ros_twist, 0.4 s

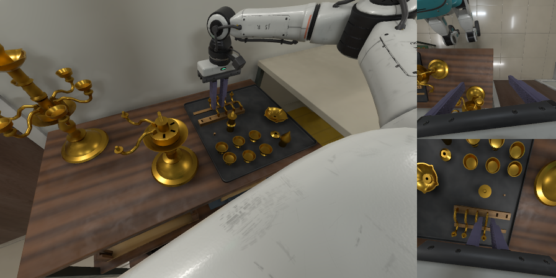R 531 -328 69, 1 0 -100, 15 99 0, 22. L 450 260 324, 0 0 -100, 0 100 0, 128. Base. Head -32 52. Camera 134 -40 476, 53 -33 -78, -53 -85 0

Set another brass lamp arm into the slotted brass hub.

right_twist: {linear: {x: -0.003, y: 0.002, z: -0.059}, angular: {x: 0.00, y: 0.00, z: 0.00}}
right_gripper: {position: 0.022}
left_twist: {linear: {x: 0.000, y: 0.000, z: 0.000}, angular: {x: 0.00, y: 0.00, z: 0.00}}
left_gripper: {position: 0.128}
cmd_vel: {linear: {x: 0.000, y: 0.000}, angular: {z: 0.000}}
head: {pan: 0.00, tilt: 0.00}
